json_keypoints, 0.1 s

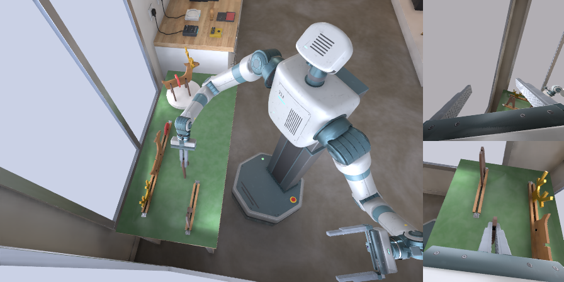R 562 -206 108, 31 38 -87, 78 -63 0, 8. L 301 499 466, 92 -39 -7, -34 -88 34, 128. Base. Camera 649 359 1340, -21 -44 -87, -87 49 -4
{"right": {"points": [525.1, -252.1, 212.4, 551.0, -197.2, 108.0, 573.2, -215.0, 108.0]}, "left": {"points": [190.4, 544.9, 474.8, 275.5, 433.6, 491.1, 326.1, 563.5, 441.4]}, "base": [0.0, 0.0, 0.000]}

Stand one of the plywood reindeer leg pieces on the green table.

{"right": {"points": [525.7, -252.3, 208.6, 554.9, -200.0, 104.1, 570.5, -212.5, 104.1]}, "left": {"points": [190.2, 544.8, 474.7, 275.3, 433.6, 491.1, 325.9, 563.5, 441.4]}}
